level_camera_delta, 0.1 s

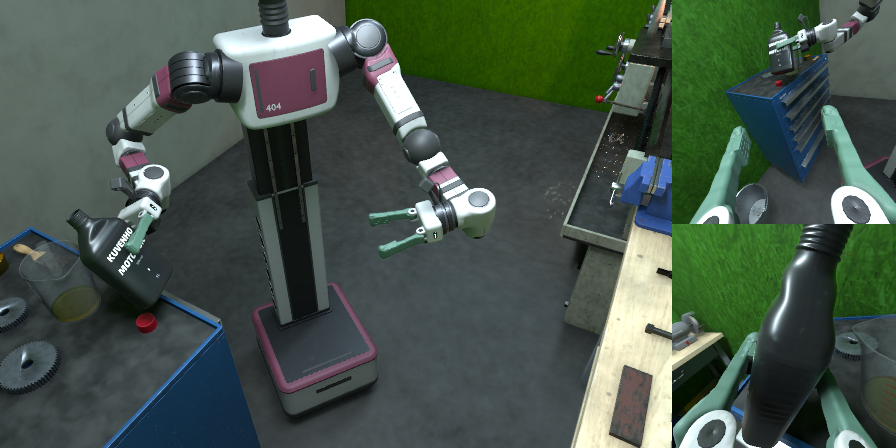R -465 665 733, -7 10 -99, -86 50 11, 55. L 55 694 785, -97 17 -14, -14 0 99, 88. Camera 1789, -3 64 77, 100 5 0

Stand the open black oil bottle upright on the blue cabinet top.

R499499501498500496491 L500500501500500500500
